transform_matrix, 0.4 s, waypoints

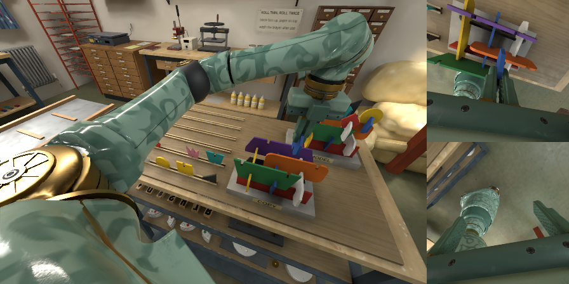R 354 -290 293, 0 0 -100, 0 -100 0, 110. L 507 143 252, -1 0 -100, 53 -85 0, 6. Base. Head 46 41. Camera 118 61 521, 52 54 -66, 72 -69 0
right matrix: 1.000 0.000 -0.001 0.354 0.000 -1.000 -0.001 -0.290 -0.001 0.001 -1.000 0.293; gripper: 0.110
left matrix: 0.851 0.525 -0.005 0.507 0.525 -0.851 0.001 0.143 -0.004 -0.003 -1.000 0.252; gripper: 0.006
base: 0.000 0.000 0.000
head: 0.803 0.715

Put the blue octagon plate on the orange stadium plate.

right matrix: 1.000 0.000 0.000 0.354 0.000 -1.000 0.000 -0.290 0.000 0.000 -1.000 0.293
left matrix: 0.903 0.431 0.000 0.533 0.431 -0.903 -0.006 0.074 -0.002 0.006 -1.000 0.245; gripper: 0.000
